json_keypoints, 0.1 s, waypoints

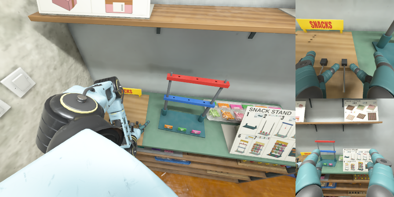R 331 -379 474, 74 67 -5, 67 -74 0, 112, tips 19 -66 131, 19 66 131, -19 66 131, -19 -66 131. L 298 381 65, 69 60 -40, 66 -75 1, 112, tips 18 75 127, 19 -75 127, -19 -21 131, -19 21 131. Base. Head 48 50. Camera 103 56 750, 43 48 -77, 74 -67 0
{"right": {"points": [241.5, -458.9, 479.9, 286.5, -329.8, 473.4, 374.6, -427.7, 473.6], "thumb": [18.7, -65.9, 131.3], "index": [18.6, 65.8, 131.1], "middle": [-18.6, 66.4, 131.0], "ring": [-18.6, -66.2, 131.0]}, "left": {"points": [215.3, 308.2, 113.1, 341.5, 331.3, 65.5, 254.3, 430.0, 64.3], "thumb": [18.1, 74.6, 127.2], "index": [18.6, -75.2, 127.0], "middle": [-18.6, -21.1, 131.0], "ring": [-18.6, 20.8, 131.3]}, "base": [0.0, 0.0, 0.000], "head": [0.839, 0.874]}

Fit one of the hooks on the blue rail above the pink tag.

{"right": {"points": [241.7, -459.2, 479.7, 286.7, -330.1, 473.1, 374.8, -428.0, 473.4], "thumb": [18.7, -65.2, 131.2], "index": [18.6, 66.1, 130.5], "ring": [-18.6, -66.1, 131.0]}, "left": {"points": [224.7, 319.1, 108.3, 350.8, 341.6, 60.0, 263.8, 440.5, 58.7], "thumb": [18.1, 74.8, 127.1], "index": [18.6, -74.9, 126.7], "middle": [-18.6, -20.8, 131.5], "ring": [-18.6, 21.5, 131.7]}, "base": [-0.2, 0.1, -0.001], "head": [0.834, 0.873]}
